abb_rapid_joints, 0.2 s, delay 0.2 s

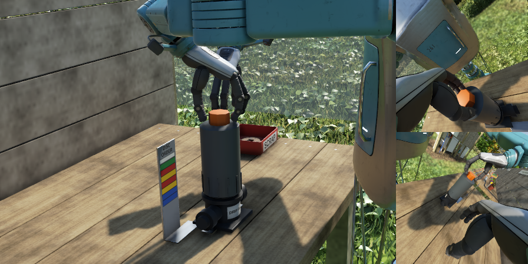R joints 49 65 -45 112 96 -67 -40, 423 -248 175, 0 0 -100, 25 97 0, 69, tips 15 4 125, 21 88 125, 4 89 125. L joints 96 4 -94 67 125 -100 -109, 410 3 224, 1 1 -100, 100 10 1, 46, tips 15 -16 125, 21 -77 125, 4 -77 125. Torso joints 322. Base. Camera 264 1024 509, 17 -94 -30, -98 -17 -5
T_ROB_R: MoveAbsJ [49.1,64.5,-45.3,111.7,95.8,-67.3,-40.3], vmax, fine, tool0;
T_ROB_R: g_MoveTo 69.1;
T_ROB_R: Set_thumb [15.2,4.5,124.7];
T_ROB_R: Set_index [21.5,88.4,125.3];
T_ROB_R: Set_middle [4.3,88.8,125.2];
T_ROB_L: MoveAbsJ [96.2,3.9,-93.8,67.1,125.4,-99.7,-109.1], vmax, fine, tool0;
T_ROB_L: g_MoveTo 46.0;
T_ROB_L: Set_thumb [15.1,-16.1,124.6];
T_ROB_L: Set_index [20.8,-77.1,125.3];
T_ROB_L: Set_middle [4.0,-77.1,125.3];
Set_torso [322.0];
Set_base [0.0,0.0,0.0];

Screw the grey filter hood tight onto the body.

T_ROB_R: g_MoveTo 69.4;
T_ROB_R: Set_thumb [14.5,5.0,124.7];
T_ROB_R: Set_index [21.4,88.6,125.3];
T_ROB_R: Set_middle [4.6,88.6,125.1];
T_ROB_L: MoveAbsJ [98.1,22.2,-96.1,90.7,124.0,-65.3,-63.6], vmax, fine, tool0;
T_ROB_L: Set_thumb [15.1,-16.2,124.9];
T_ROB_L: Set_index [20.7,-77.2,125.3];
T_ROB_L: Set_middle [4.0,-77.3,125.3];
